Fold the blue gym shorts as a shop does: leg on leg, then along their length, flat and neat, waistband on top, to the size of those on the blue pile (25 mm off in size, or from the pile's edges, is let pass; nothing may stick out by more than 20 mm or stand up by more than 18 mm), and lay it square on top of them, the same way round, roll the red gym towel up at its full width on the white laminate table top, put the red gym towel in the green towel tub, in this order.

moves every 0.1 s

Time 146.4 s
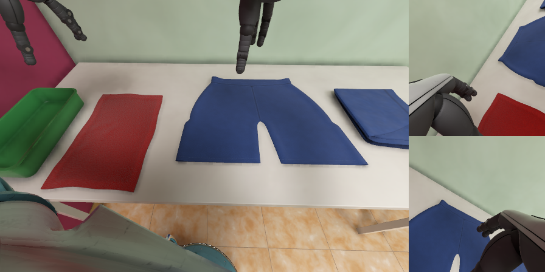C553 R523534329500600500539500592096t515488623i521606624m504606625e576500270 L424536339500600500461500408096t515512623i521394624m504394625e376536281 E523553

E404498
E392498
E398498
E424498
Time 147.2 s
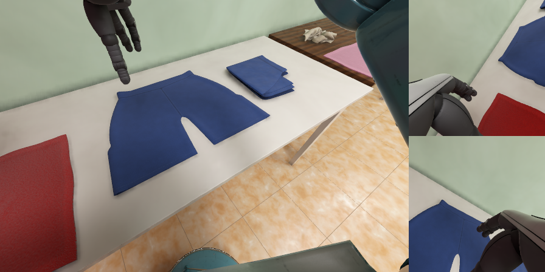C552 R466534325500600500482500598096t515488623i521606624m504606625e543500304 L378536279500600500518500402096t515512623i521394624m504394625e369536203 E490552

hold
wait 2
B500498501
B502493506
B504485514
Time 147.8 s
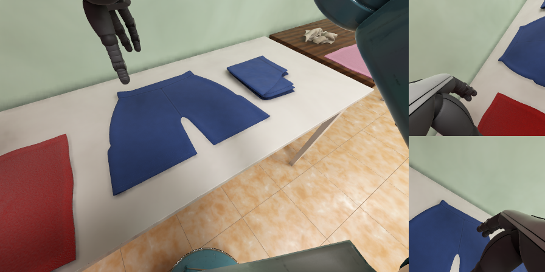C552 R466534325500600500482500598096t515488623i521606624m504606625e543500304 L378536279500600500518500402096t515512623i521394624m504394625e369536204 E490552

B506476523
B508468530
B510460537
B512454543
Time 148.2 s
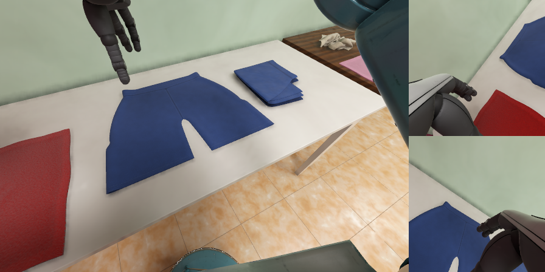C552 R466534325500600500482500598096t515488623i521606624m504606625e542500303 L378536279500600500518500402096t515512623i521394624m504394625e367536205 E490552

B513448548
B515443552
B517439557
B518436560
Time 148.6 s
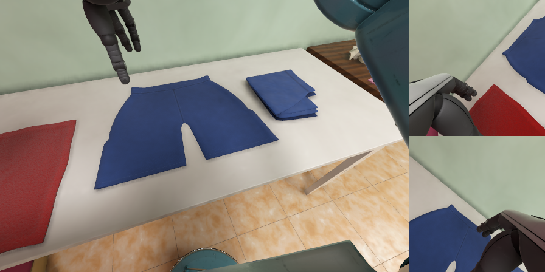C552 R466534325500600500482500598096t515488623i521606624m504606625e542500302 L378536279500600500518500402096t515512623i521394624m504394625e366536205 E490552

B518435561
B518434562
B519434562
B518435561
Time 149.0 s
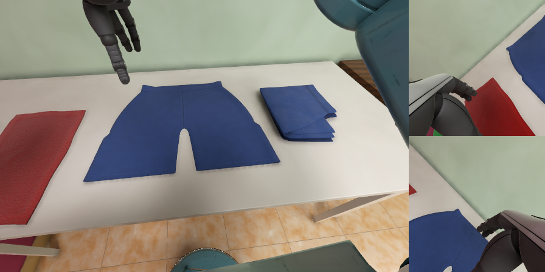C552 R466534325500600500482500598096t515488623i521606624m504606625e541500302 L378536279500600500518500402096t515512623i521394624m504394625e366536205 E490552

B517438558
B516441555
B515445551
B513451546
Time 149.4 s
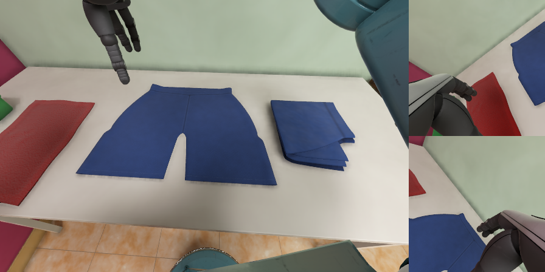C552 R466534325500600500482500598096t515488623i521606624m504606625e542500302 L378536279500600500518500402096t515512623i521394624m504394625e366536205 E490552

B511458540
B509464533
B507471526
B505480519
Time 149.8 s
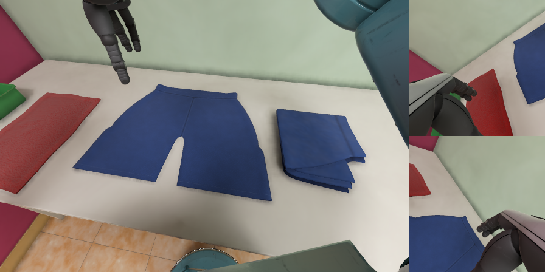C552 R466534325500600500482500598096t515488623i521606624m504606625e542500303 L378536279500600500518500402096t515512623i521394624m504394625e368536204 E490552

B503489511
hold
hold
hold
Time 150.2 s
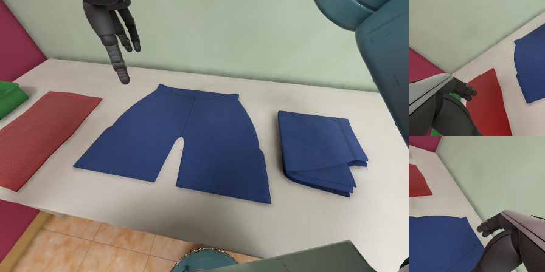C552 R466534325500600500482500598096t515488623i521606624m504606625e543500304 L378536279500600500518500402096t515512623i521394624m504394625e369536203 E490552

hold
R506502505501498500500t500501500i500499500m500499500
R512504512501496500500t500502501i500498501m500497500
R519507520502494499500t500507502i500495502m500496500
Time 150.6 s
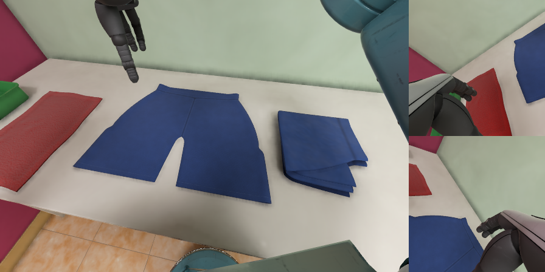C552 R470535328500600501479499598096t515490623i521604625m504604625e546501306 L378536279500600500518500402096t515512623i521394624m504394625e369536203 E490552

R524510525503492499500t500503501i500497501m500498500
R530513529504490499500t500504501i500497501
R534516533504489498500t500508502i500496501m500499501
R534518534504489498500t500502500i500500499m500496500e540515506
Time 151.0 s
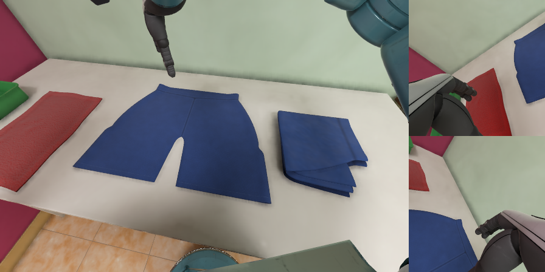C552 R482541341502600507464494593088t515497626i521598627m504603626e561507310 L378536279500600500518500402096t515512623i521394624m504394625e369536203 E490552

R533519533505489498500t500502499i500500499
R532521532505488499500i500499499m500496500
R531522532504488499500t500502499i500497500m500495500
R530524531504489498500t500503500i500496500m500495500
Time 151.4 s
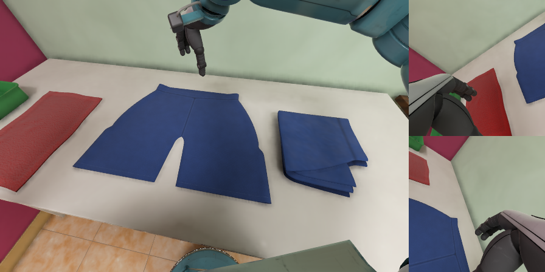C552 R496550355502599514449489585083t515498624i521596626m504596625e577515311 L378536279500600500518500402096t515512623i521394624m504394625e369536203 E490552

R529524530505489498500t500505500i500496500m500496500
R528525529505488499500i500496500m500496500
R527526529504488499500t500504500i500499500m500499500
R526528528504489498500t500515500i500491500m500494499e519517495
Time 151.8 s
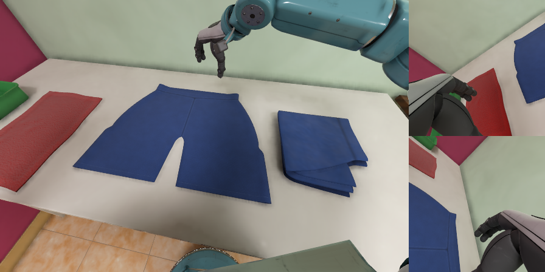C552 R507561368501598521435485574073t515504624i521592626m504593625e588524310 L378536279500600500518500402096t515512623i521394624m504394625e369536203 E490552

R525528527505489498500t500504500i500496500m500496500e516515495
R524528526505488498500t500501500i500497500m500495500
R524530526505488498500t500504500i500498500
R522532526506488497500t500512499i500493500m500496500
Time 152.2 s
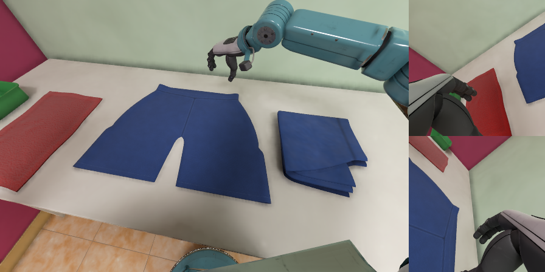C552 R518574380500596528422483560060t515511625i521586626m504587625e593532308 L378536279500600500518500402096t515512623i521394624m504394625e369536203 E490552

R521533524506487496500t500501500i500497500m500496500
R520535523506487496500t500501500i500498500
R520538523506487496500t500496500i500499500m500498500
R519541522506487496500t500501500m500499500
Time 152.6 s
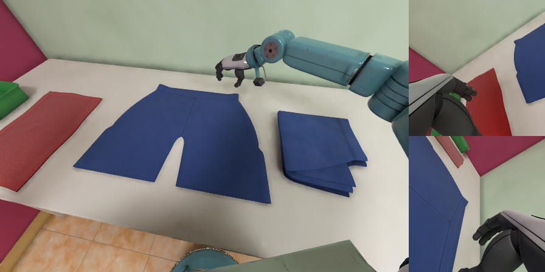C552 R526589390499594535411483543054t515514624i521582626m504583625e593541308 L378536279500600500518500402096t515512623i521394624m504394625e369536203 E490552

R518542520506487496500t500506500i500496500m500498500
R515539518506488496500t499500500i500500499m500499500
R513534516505489496500t500505500i500497500m500497500
R509527512504492497500t500498500i500499500m500497500
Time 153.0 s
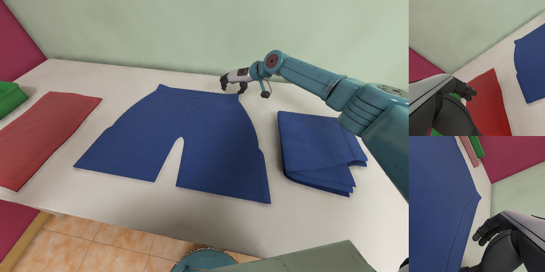C552 R532605397497591541405485527048t515517624i521580625m504581625e586552309 L378536279500600500518500402096t515512623i521394624m504394625e369536203 E490552

R506519508503495498500t500498500
R503510504502497498500
hold
hold
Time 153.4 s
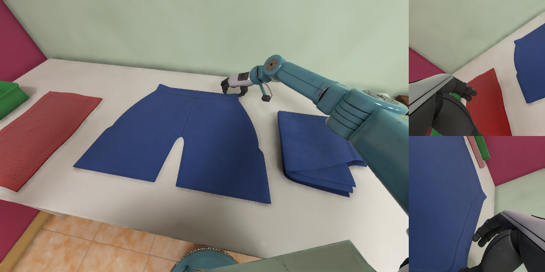C552 R533609399497590543404486523050t515515624i521579626m504580625e582556309 L378536279500600500518500402096t515512623i521394624m504394625e369536203 E490552

R500499500
hold
L500501500
L499502500500500499500
L497505499500499498500
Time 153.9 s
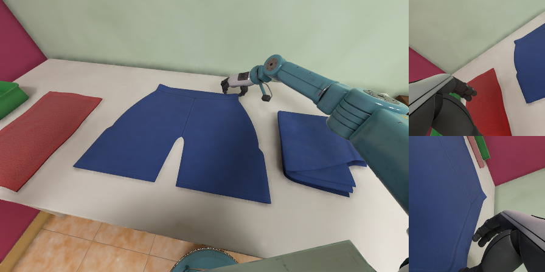C552 R533609399497590543404486523050t515515624i521579626m504580625e582556309 L378537279500600500518500402096t515512623i521394624m504394625e369537203 E490552

L495507499500499497500
L494510499500499497500
L494513499500500496500e502513497
L494516499500500495500e502516497
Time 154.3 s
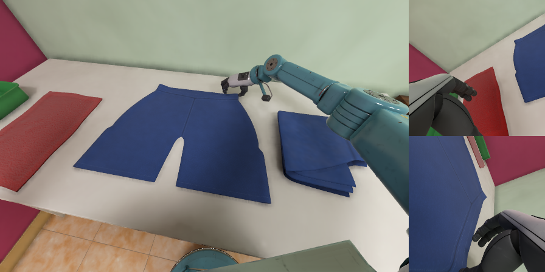C552 R533609399497590543404486523050t515515624i521579626m504580625e582556309 L376541279505600500519499402096t515512623i521394624m504394625e370540201 E490552

L493519500500499493500e503518496
L494523501500499492500e504520495
L496526502501500492500e504521498
L498529505501501491500e505525498
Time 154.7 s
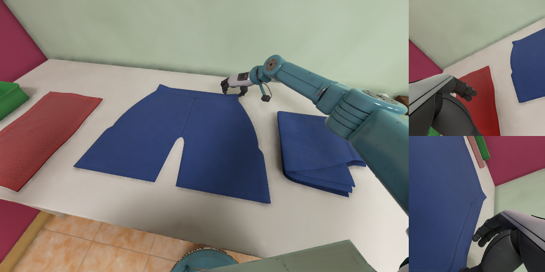C552 R533609399497590544404486523050t515515624i521579626m504580625e582556309 L374550279516599501519498402096t515512623i521394624m504394625e371548200 E490552

L501532507501502489500e506528501
L505534510502503488500e508530504
L510537513502504488500e509532507
L516537518503505488500e510532510
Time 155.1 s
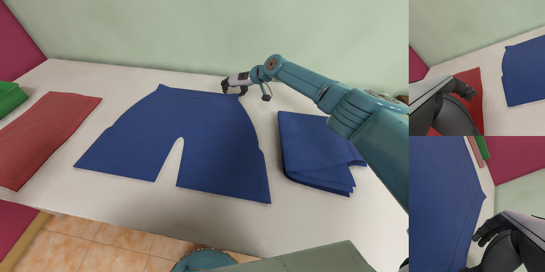C552 R533608399497590544404486523050t515515624i521579626m504580625e582556309 L376565283533594502514497401096t515512623i521394624m504394625e374560202 E490552

L523538522503507487500e512534515
L530536526504509487500e514534520
L538534530504510487500e515533525
L547531534505512487500e517532529
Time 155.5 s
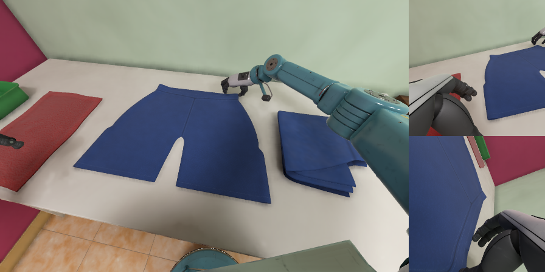C552 R533608399497590543404486523050t515515624i521579626m504580625e582556309 L389580294550586501502500400096t515512623i521394624m504394625e380574210 E490552

L556526537506514488500e519530534
L564520538506516489500e521527538
L572514538507517490500e523523542
L579508536508519491500e524518545
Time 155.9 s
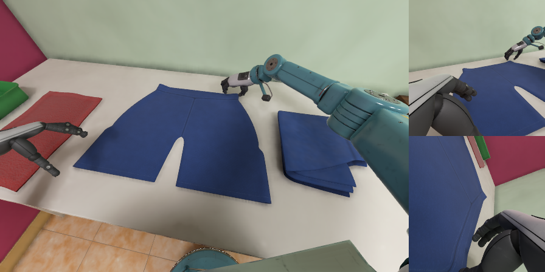C552 R533608399497590543404486523050t515515624i521579626m504580625e582555309 L417588310563577494479510403096t515512623i521394624m504394625e388586226 E490552

L585501532508521493500e525513547
L589495527509521494500e527507548
L591491521510522496500e528502548
L591488512510523499500e529497548
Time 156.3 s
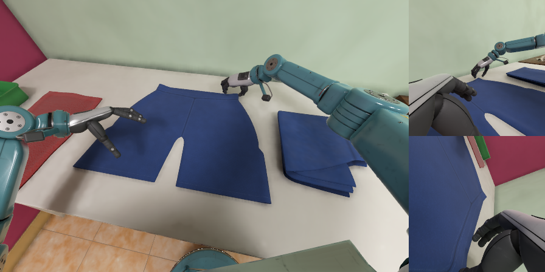C552 R533609399497590543404486523050t515515624i521579626m504580625e582556309 L449587321566573484455523414096t515512623i521394624m504394625e399589247 E490552

L590486505511523501500e529493547
L588486498511522502500e529488544
L583488490512522504500e529484541
L577491484512522506500e529480538
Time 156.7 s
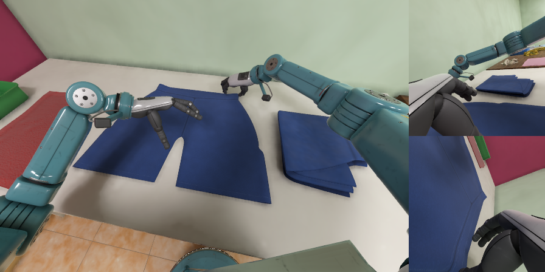C552 R533608399497590543404486523050t515515624i521579626m504580625e582555309 L491581321555579474425533442096t515512623i521394624m504394625e412584266 E490552

L570495479512521507500e529478534
L563499476512520508500e528476530
L555503474512519509500e526475527
L546507475512517509500e525475523
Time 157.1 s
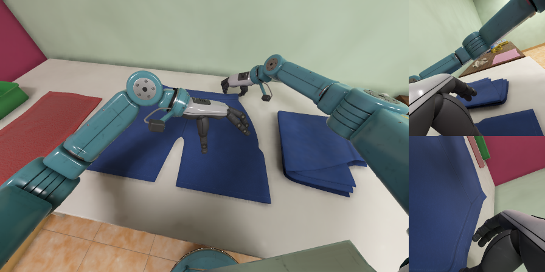C552 R533609399497590543404486523050t515515624i521579626m504580625e582556309 L518581311537590475408530474096t515512623i521394624m504394625e424573280 E490552

L538511476512516509500e523476519
L531513478511515509500e522476517
L525515480511513510500e520477514
L519515483510511509500e519479511
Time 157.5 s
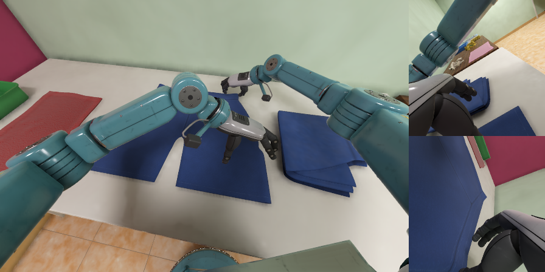C552 R533609399497590543404486523050t515515624i521579626m504580625e582556309 L531587302518597484402518499096t515512623i521394624m504394625e434563288 E490552

L514514486509510508500e516481509
L510514489508509508500e514483507
L507513492507507507500e513485505
L505510494506506506500e510488504
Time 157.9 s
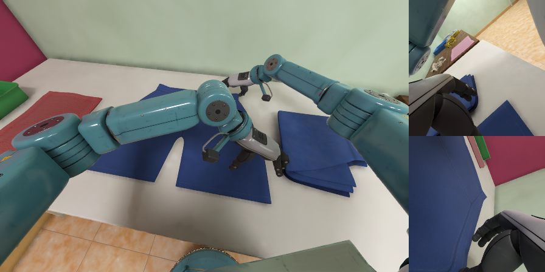C552 R533609399497590543404486523050t515515624i521579626m504580625e582556309 L535593298505600495401506514096t515512623i521394624m504394625e440556291 E490552

L503508496505505504500e507491503
L501506498503503503500e505494502
L501503498e503496501
hold
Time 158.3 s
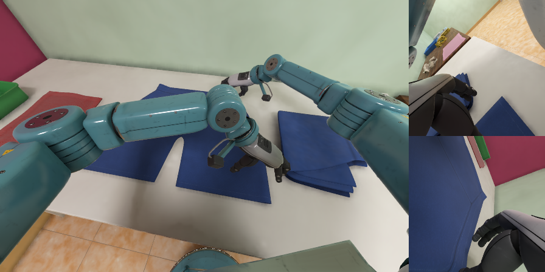C552 R533608399497590543404486523050t515515624i521579626m504580625e582555309 L536596297500600500402500519096t515512623i521394624m504394625e443552292 E490552

L500500500500500500500
hold
hold
L501502500
R501500500 L503504499t500494501i500504501m500502500
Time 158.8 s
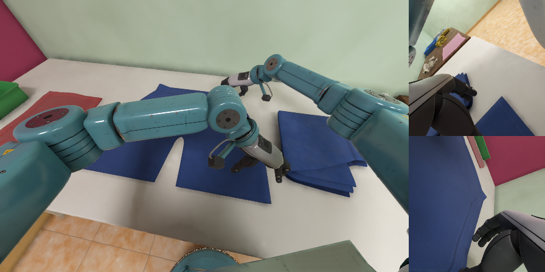C552 R533608399497590543404486523050t515515624i521579626m504580625e582556309 L536596297500600500402500519096t515512623i521394624m504394625e443553292 E490552

R501501499 L505507499t500498501i500502501
R502502499500500499500 L506509499t500496501i500506501m500505500
R502502499 L507511499t500495500i500506500m500505500
R502501500500500499500 L508512498t500494500m500507500
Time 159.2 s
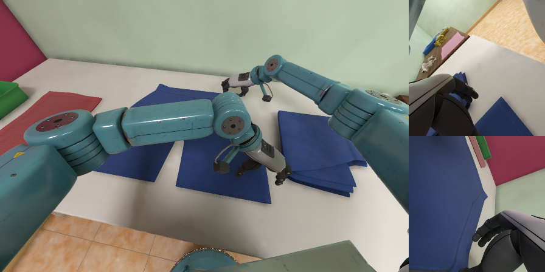C552 R534609398498590544404487523050t515515624i521579626m504580625e583556309 L539600296500600500402500519089t515505624i521403626m504399625e445554291 E490552

R501502499500500499500 L508512498t500495500i500504500
R501502499499500498500 L507511499t500495500i500505500m500507500
R501503500 L506511499t500494500i500505500m500510500
R500502500500500499500 L505511499t500494500i500505500m500507500
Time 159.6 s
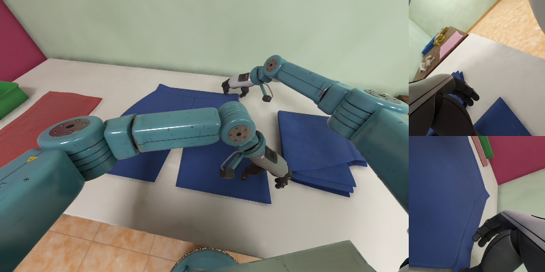C552 R535610398500590543403489523050t515515624i521579626m504580625e582555309 L542605295500600500402500519075t515498624i521408625m504409625e448557290 E490552

R500503500 L504510499t500494500i500505500m500505500
R500503500 L503509499t500494500i500505500m500505500
R500503500 L503509499t500495500i500505500m500505500
R500503500 L503509500t500495500i500505500m500505500
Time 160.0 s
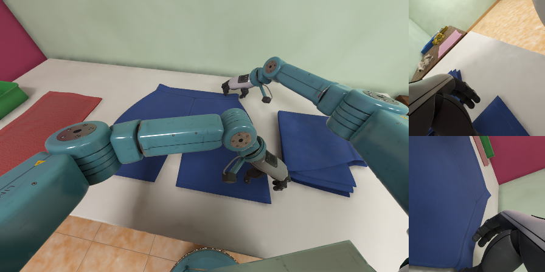C552 R535611398500590543403489523050t515515624i521579626m504580625e582556309 L543609295500600500402500518062t515492624i521414625m504415625e450559289 E490552

R500503500 L503508500t500499500i500501500m500501500
R499503500 L502508500t500491500i500506500m500503500
R499503500 L501507500t500498500i500502500
R500503500 L501506500t500497500i500503500m500502500
